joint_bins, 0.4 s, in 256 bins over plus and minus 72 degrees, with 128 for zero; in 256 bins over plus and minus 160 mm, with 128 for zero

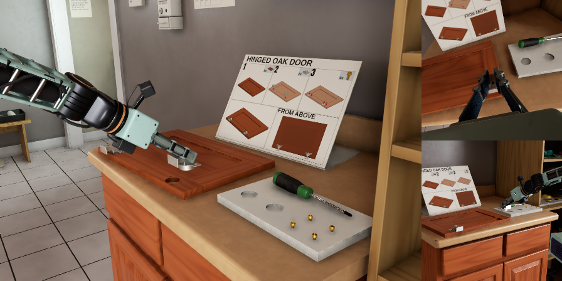R joints 46 72 71 109 42 -31 75, 706 126 96, 75 34 -57, 43 -90 1, 15. Torso joints 407. Base. Camera 583 -700 378, 21 93 -29, 97 -22 -3

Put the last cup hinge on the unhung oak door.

126 138 129 136 112 115 137 14 128 128 128 128
